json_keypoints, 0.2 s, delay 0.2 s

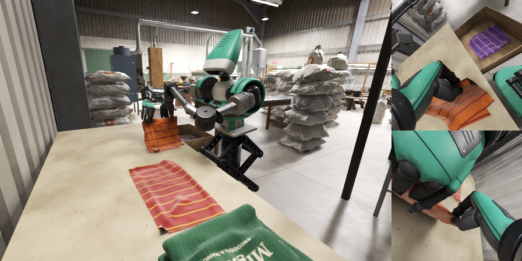R 503 -137 981, 25 19 -95, -1 98 20, 0, tips 15 35 124, 21 48 125, 5 49 126, -13 47 122, -28 49 109. L 359 -147 977, -6 15 -99, -1 99 15, 0, tips 15 -32 124, 21 -46 124, 5 -47 125, -12 -47 122, -28 -86 110. Base. Camera 799 981 1268, -46 -84 -29, -88 48 1
{"right": {"points": [473.5, -160.6, 1095.0, 503.4, -147.2, 979.1, 503.2, -127.6, 983.0], "thumb": [14.9, 34.7, 124.4], "index": [21.5, 47.7, 124.8], "middle": [4.8, 48.6, 126.3], "ring": [-12.9, 47.2, 121.6], "little": [-27.8, 48.8, 109.4]}, "left": {"points": [366.4, -164.8, 1095.9, 359.3, -136.7, 979.0, 359.5, -156.5, 975.9], "thumb": [14.5, -32.3, 123.8], "index": [20.8, -46.3, 124.3], "middle": [4.7, -47.4, 125.5], "ring": [-12.4, -47.5, 122.1], "little": [-28.0, -85.6, 109.7]}, "base": [0.0, 0.0, 0.000]}

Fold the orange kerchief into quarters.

{"right": {"points": [474.4, -192.6, 1066.1, 504.1, -179.3, 950.2, 504.0, -159.7, 954.1], "thumb": [19.9, 74.4, 103.4], "index": [18.3, 26.7, 114.1], "middle": [5.0, 35.7, 118.9], "little": [-27.8, 48.7, 109.4]}, "left": {"points": [367.0, -196.8, 1066.4, 360.0, -169.1, 949.4, 360.2, -188.9, 946.5], "thumb": [19.7, -70.2, 104.8], "index": [18.3, -26.3, 113.3], "middle": [5.0, -36.6, 119.1], "ring": [-12.4, -47.8, 122.0]}}
